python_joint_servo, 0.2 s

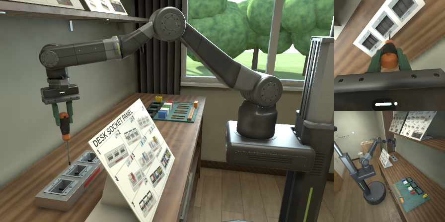R joints -26 64 33 0 83 67, 735 261 234, 0 0 -100, 65 76 0, 31. Torso joints 520. Base. Camera 216 979 541, 20 -93 -32, -98 -21 0
arm.servo_j([-0.458, 1.123, 0.568, 0.002, 1.446, 1.165])
arm.gripper.move(0.031)
torso.move(0.520)
base.move(0.000, 0.000, 0.000)

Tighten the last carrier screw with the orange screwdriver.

arm.servo_j([-0.441, 1.113, 0.588, 0.003, 1.438, 0.641])
arm.gripper.move(0.021)
